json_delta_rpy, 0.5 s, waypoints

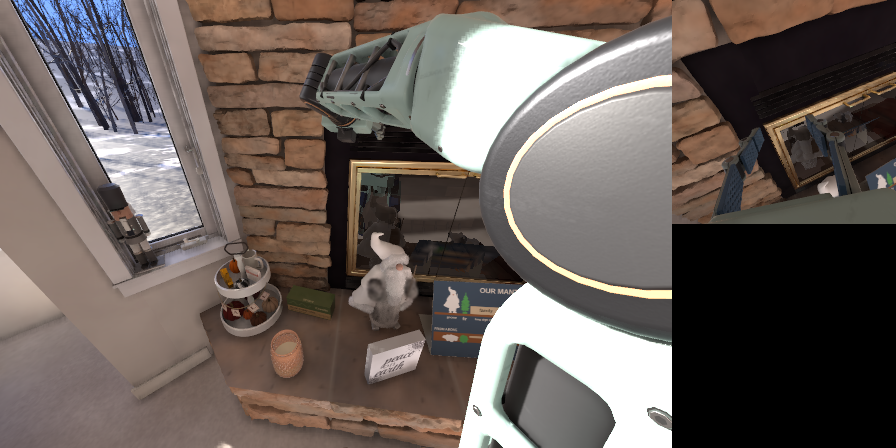R 657 62 820, 88 -31 -36, -33 -94 1, 75. Base. Head 0 31. Camera 10 135 920, 86 0 -51, 0 -100 0

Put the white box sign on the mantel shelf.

{"arm": {"position": {"x": -50.8, "y": 12.8, "z": -188.8}, "rotation": {"roll": -1.4, "pitch": -2.1, "yaw": -20.3}}, "base": {"forward": 0.1, "left": 0.2, "turn_left": 0.0}}
